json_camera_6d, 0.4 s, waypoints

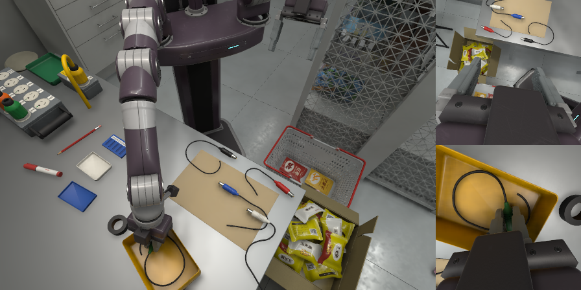R -173 262 631, -11 76 64, -94 -29 18, 17. L 192 -247 621, -23 90 37, -85 -37 37, 94. Camera 693, -1 -56 -83
{"right": {"position": [-0.173, 0.262, 0.631], "rotation": [-0.317, 0.583, -0.748, -0.942, -0.286, 0.177], "gripper": 0.017}, "left": {"position": [0.192, -0.247, 0.621], "rotation": [-0.473, 0.228, -0.851, -0.850, -0.372, 0.373], "gripper": 0.094}}

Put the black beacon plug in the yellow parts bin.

{"right": {"position": [-0.173, 0.262, 0.632], "rotation": [-0.317, 0.584, -0.747, -0.942, -0.286, 0.177], "gripper": 0.032}, "left": {"position": [0.192, -0.248, 0.621], "rotation": [-0.473, 0.228, -0.851, -0.850, -0.372, 0.373], "gripper": 0.094}}
